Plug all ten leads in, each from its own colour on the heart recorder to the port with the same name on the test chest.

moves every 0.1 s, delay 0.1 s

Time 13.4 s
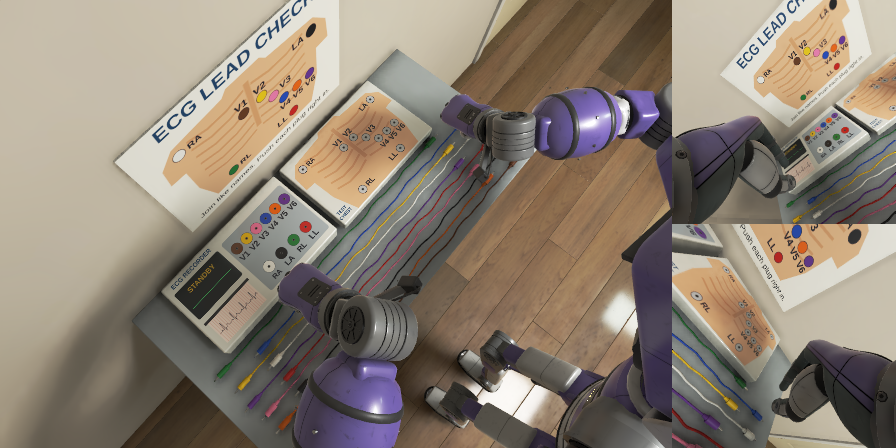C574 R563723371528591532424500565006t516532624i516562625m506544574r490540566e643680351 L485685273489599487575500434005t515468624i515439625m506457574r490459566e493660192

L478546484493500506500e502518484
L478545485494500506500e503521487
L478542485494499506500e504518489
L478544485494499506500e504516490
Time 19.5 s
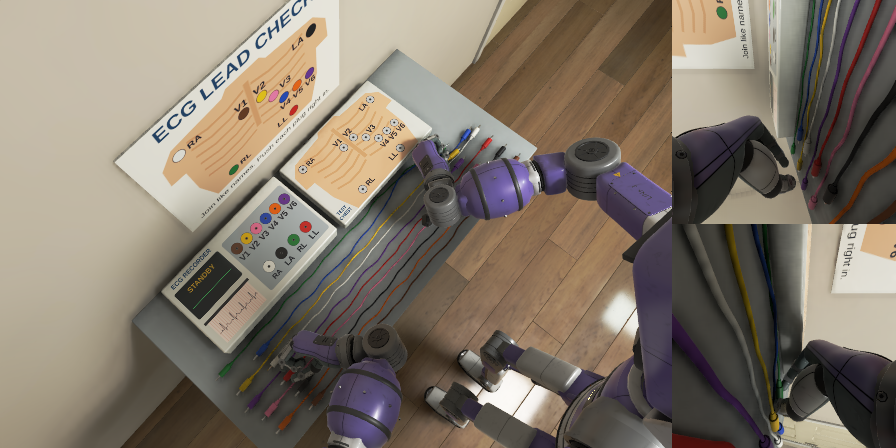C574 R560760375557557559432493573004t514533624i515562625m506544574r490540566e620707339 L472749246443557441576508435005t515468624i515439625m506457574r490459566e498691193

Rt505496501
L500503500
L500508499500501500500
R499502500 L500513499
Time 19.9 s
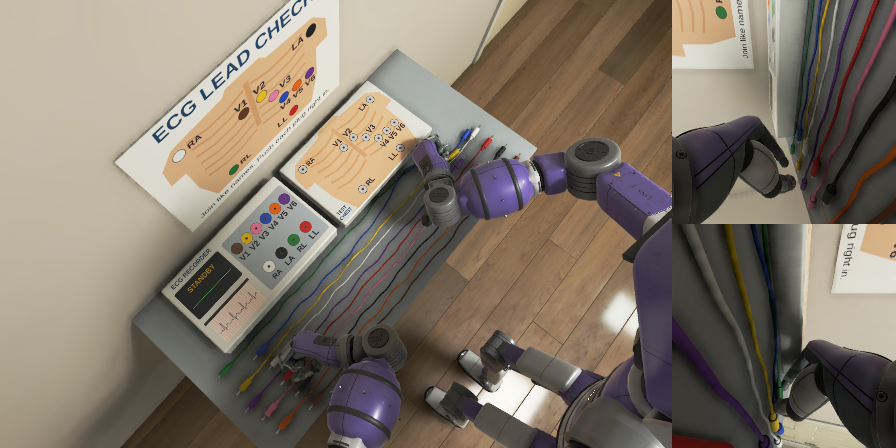C574 R560760375557557559432493573005t514533624i515562625m506544574r490540566e620707339 L472750246443557441575508435005t515468624i515439625m506457574r490459566e498691193

L499516498500501500500
R499502500500499501500t506496500 L499516499
R499502500 L500515500500501500500e501503503
R499502500 L500513500
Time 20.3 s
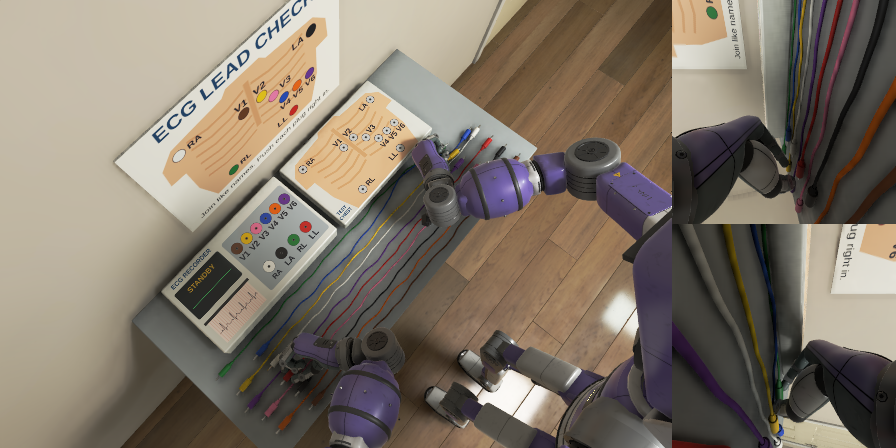C574 R560760375556557560431492572006t514531624i515562625m506544574r490540566e620707339 L472756245442557441575508434005t515468624i515439625m506457574r490459566e499694194

R498503500500499500500 L500510500
Rt507498501 L500508499
Rt507499501 L500505500
Rt508500501
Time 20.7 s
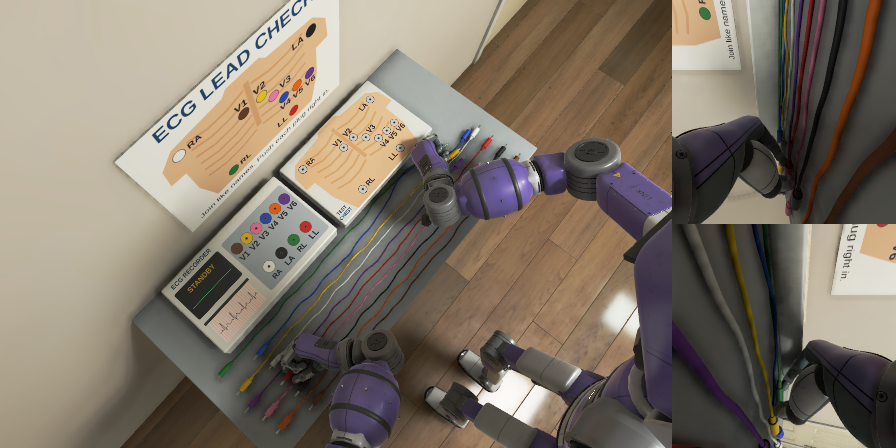C574 R560760376556557560431492572008t513530624i515562625m506544574r490540566e620707338 L472760245442557442574508434005t513468624i515439625m506457574r490459566e500695195

Lt503500500
Rt508501501
Rt509501501 Lt504500500
Lt505501500
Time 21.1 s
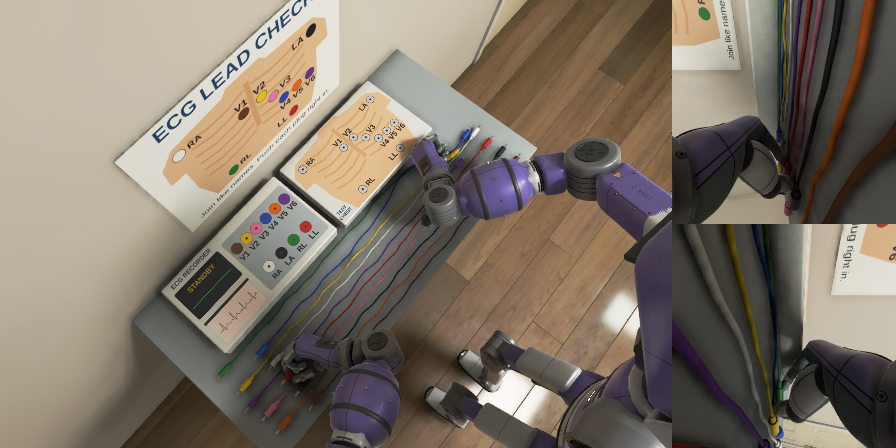C574 R560760375556557560431492572007t513530625i515562625m506544574r490540566e620707338 L472761245442557442574508434005t512468624i515439625m506457574r490459566e500696195

Rt509501500
Lt506501501
Rt510501499
Rt510502499 Lt506500501
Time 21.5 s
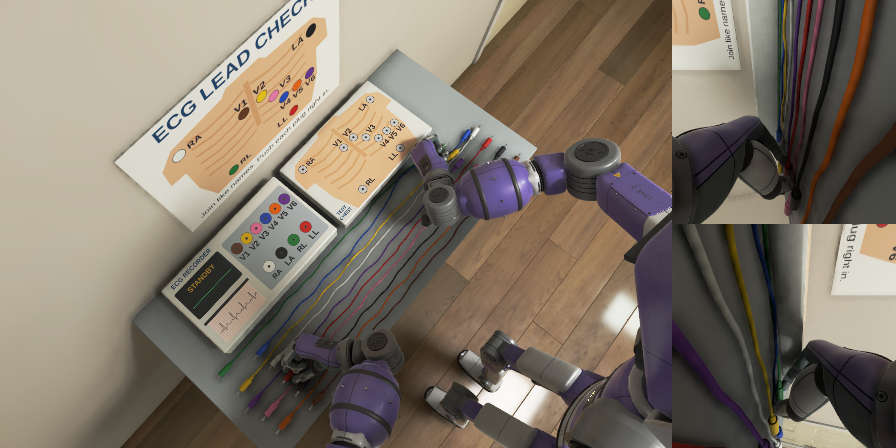C574 R560760375556557560431492572007t514531625i515562625m506544574r490540566e620707338 L472760245442557442574508433005t513468624i515439625m506457574r490459566e500696195

Lt507500501
hold
hold
Rt507503500 Lt505497500
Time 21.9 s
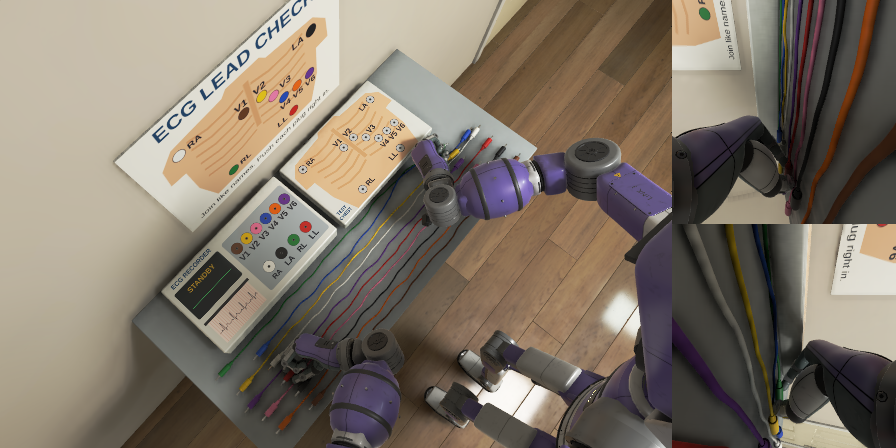C574 R560760376556557560431492572007t514531624i515562625m506544574r490540566e620707338 L472760245442557442574508433005t513468625i515439625m506457574r490459566e500696195

Rt502505500i500497500 Lt502493500i500503501
hold
R499503500t502506500i501496500 Lt502492499i501505500
Rt503507500i501496501 Lt503496499
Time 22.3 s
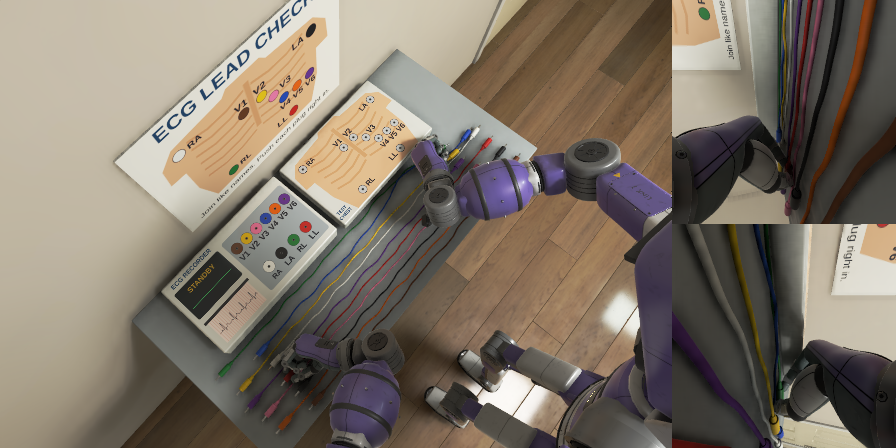C574 R560761375556557560431492572004t512532625i516559625m506544574r490540566e620707338 L472760245442557442574507434001t512465625i515440626m506457574r490459566e500696195

Ri500499500 Lt503491498i501508498m500500499r500500499
Rt503507499i500496499 Lt504487496i502512496m500500497r500500497
Rt504512497i501489497m500500498r500500498 Lt504485495i502514495
Rt504516495i502485495m500500497r500500497 Lm500500497r500500497
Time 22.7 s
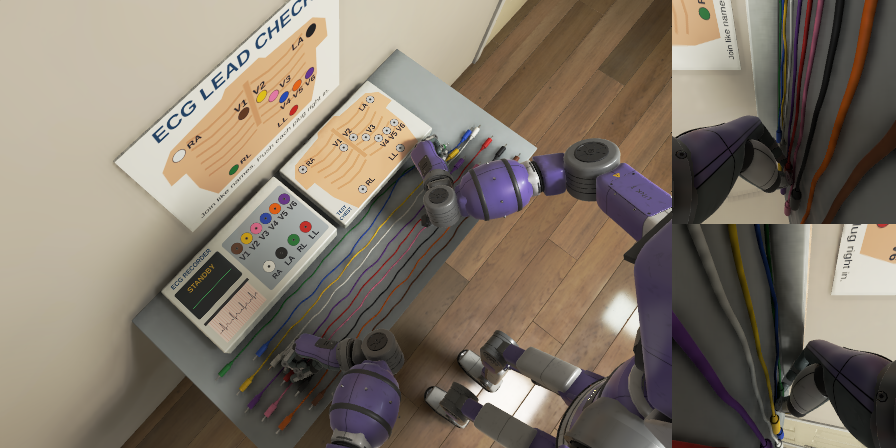C574 R560761375556557560431492572001t511535625i516559626m506544574r490540566e620707338 L472761245442557442574508434000t512463625i516442626m506456572r490459564e500696195

Rm500500497 Lm500500497r500500497
Rt505515495m500500497r500500497 Lm500500497
Rm500500497r500500497 Lm500500497r500500497
Rm500500497
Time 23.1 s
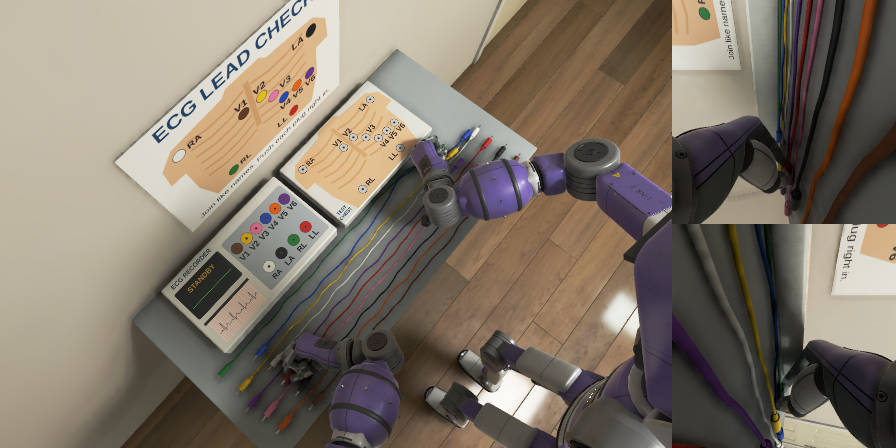C574 R560761375556557560431492572000t511536625i516557626m506544570r490540562e620707338 L472761245442557442574508433000t512463624i516442626m506456569r490459561e500696195

Rm500500497r500501497 Lm500500497r500499497
Rt505516495i502486495m500500497 Lt504484495i502515495m500500497r500499497
R500501500t506524491i504478491m500500497r500501497 Lt505477492i504522491m500500497
R500500500t507528489i505474488m500500497r500501498 L500500500t506472489i505526488m500499498r500499499
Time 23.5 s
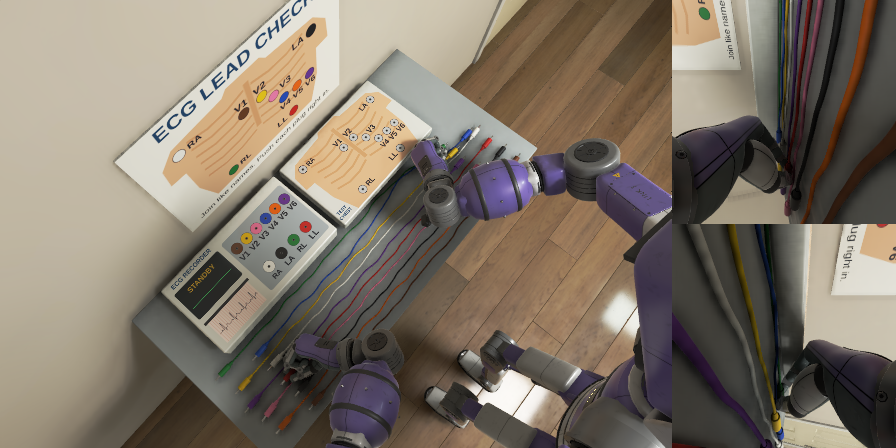C574 R560761375556557560431492572000t511536625i516557626m506544567r490541559e620707338 L472761245442557442574508433000t512463624i516442626m507456565r490458557e500696195

R500499500m500500497r500501498 L500498500t506472488m500499498r500499499
R500497500m500501498 L499497500i505527487
R500492501m500501498r500501499 L499493500r500499499
R500489501 L500490500
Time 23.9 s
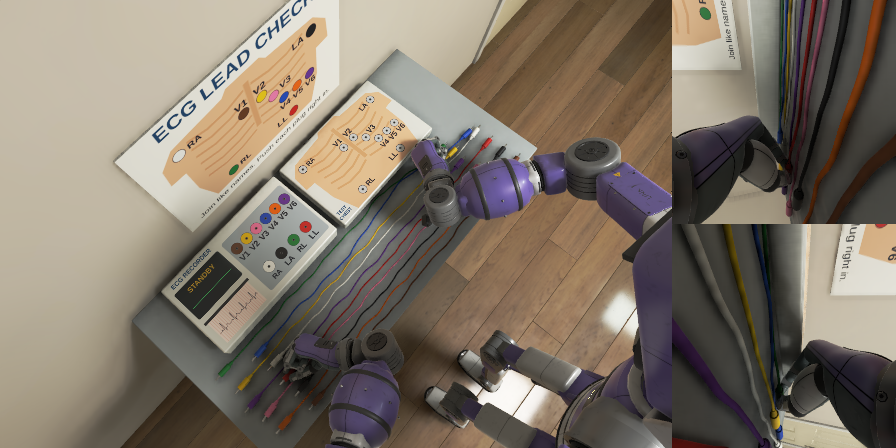C574 R560760375556557560431492571000t510537624i516556626m506545564r490542556e620707339 L472760245442557442574508433000t511462624i516443626m507455563r490457556e499695195

R500492500 L500492500
L500497500
hold
hold
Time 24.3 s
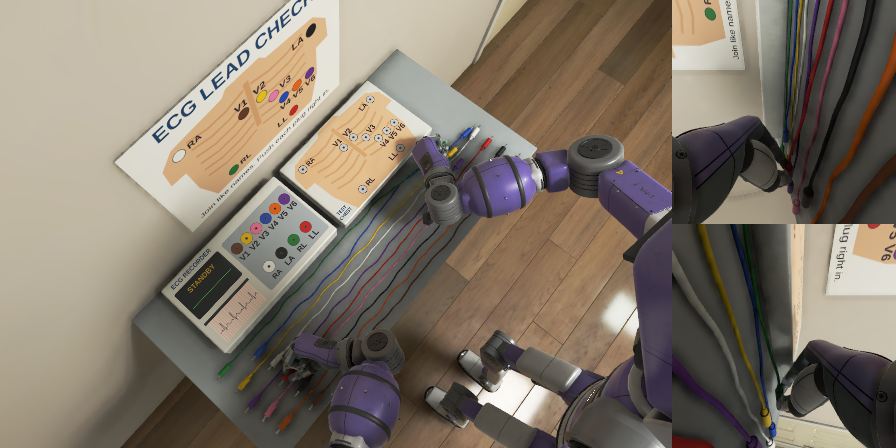C574 R560757375556557560431492572000t510537624i516556626m506545563r490543556e621706339 L472757245442557442574508433000t511462624i516443626m507455563r490457556e499694194

hold
R500497500t508526489i504477489 L500497500t507475490i505525489m500500499
R500495500t507523491i503480491 L500495500t506478492i504522491
R500496500t507520493i503482493 L500496500t506480493i504520492
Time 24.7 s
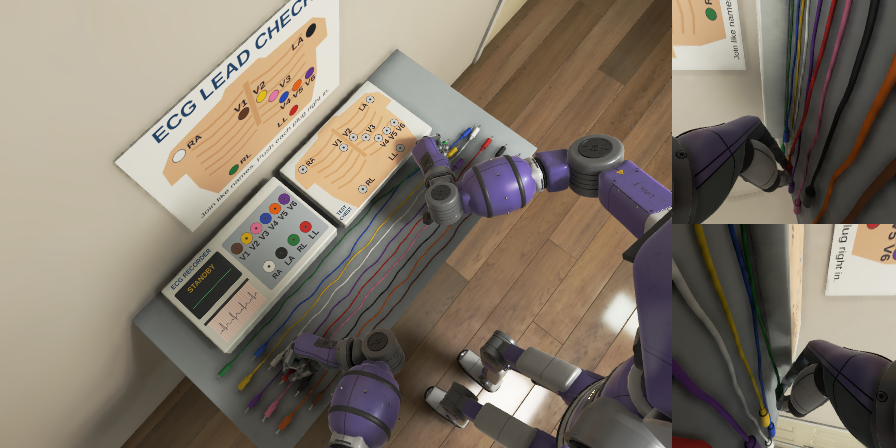C574 R560756375556557560430492571000t510537624i517556626m506545563r490543556e621706339 L472756245442557442574508433000t511462624i516443626m507455563r490457556e499694194

R500499500t507518494i501484494 Lt505482493i503518493
Rt509516495i498485494 Lt504483494i500517493
Rt510515495i499486494 Lt505485495i498516494
Rt510515496 Lt506484495i502515495
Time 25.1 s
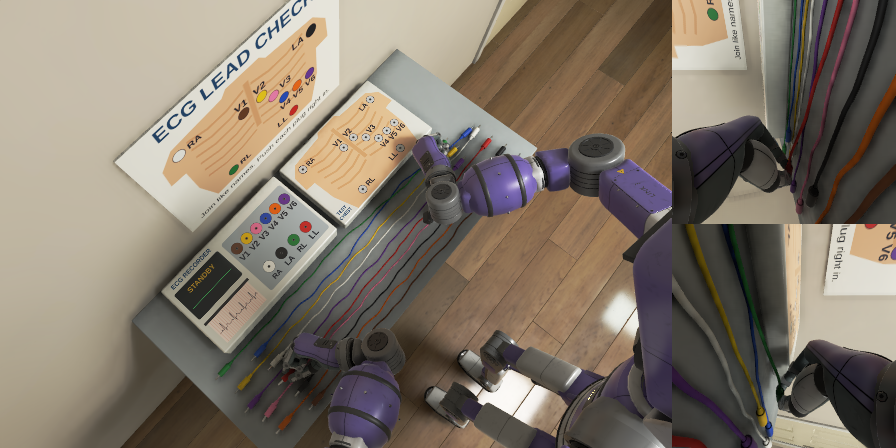C574 R560756375556557560431492571000t508538624i518556626m506545563r490543556e621705340 L472755245442557442574508433000t511462624i516443626m507455562r490457556e499693193

R500499500t510515496i501487495 L500499500501500499500t506485495i502514495
R499496500499500502500e501495504 L500496501502500498500
R498490499497501504500t505516495 L500490503504499498500
R495483497494501507500t504514495i501489496 L501481510508498495500
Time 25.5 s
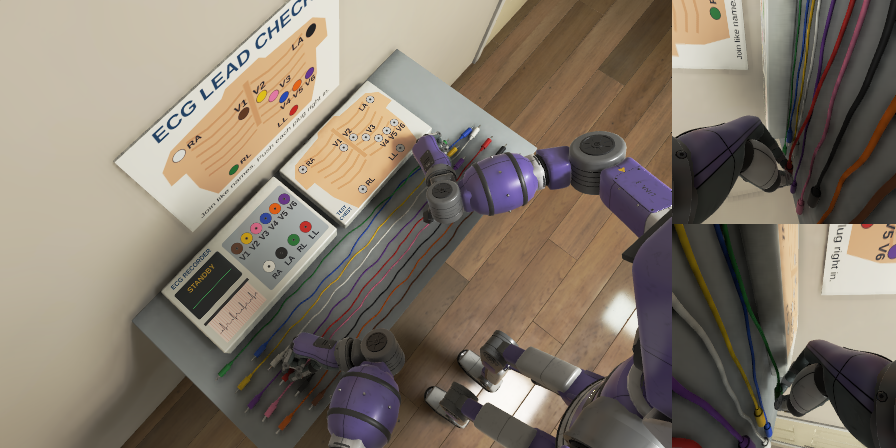C574 R559754375554559560431491572000t513536625i517556626m506545563r490543556e621704340 L472754246443559443575508434000t513463625i516442626m507455562r490457556e499693193

R490477495492501511500t503510497i500493498 L501474517512498492500t503485495e495485497
R486473492490501514500t503509498i500494498m500500502r500499501 L501471524514498491500e495484500
R484473491489502515500m500499503r500499502 L501470528515497490500i502514495e496487503
R483473491489502515500t502509498 L501468530516497490500e496488505
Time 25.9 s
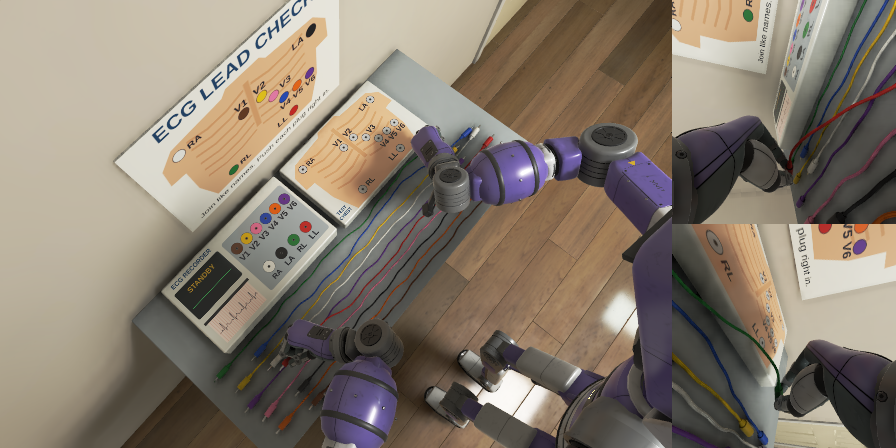C574 R554744372543575550434489574001t513536625i516558626m506545564r490543556e623701343 L473743255453575454578511438000t512463625i516442626m507455562r490457556e497688191

R482474490489502515500m500499502r500500502 L502469530516497490500e496489505
R483473490489502515500 L502469529516497489500
R482473490489502515500 L501469530517497489500
R483479491489501515500t501508498m500500501 L501475529516497490500
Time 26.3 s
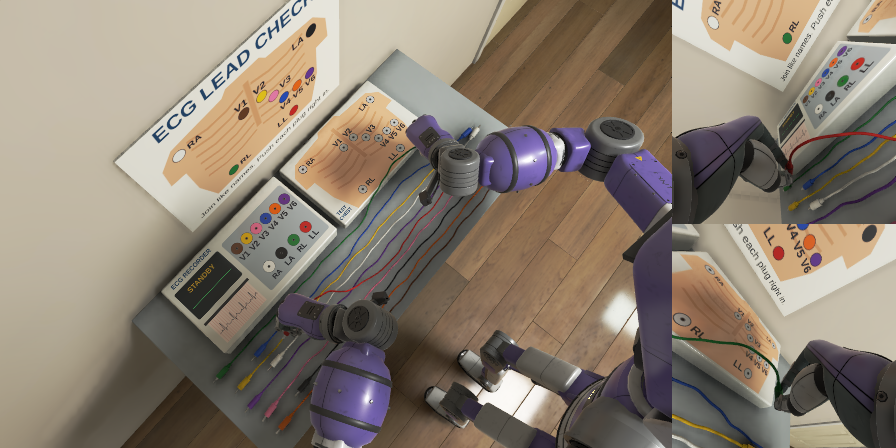C574 R546733367525590535439487578000t513536625i516558626m506544566r490542559e623698344 L474730269468591472583512445000t512463625i516442626m507455562r490457556e495683194

R483483491489501515500 L501480529516497490500
R483490491489502515500 L501488530516497490500
R482495490489502515500 L501495532516497490500
R483499490489501515500e502505498 L501499531516497490500e500504510
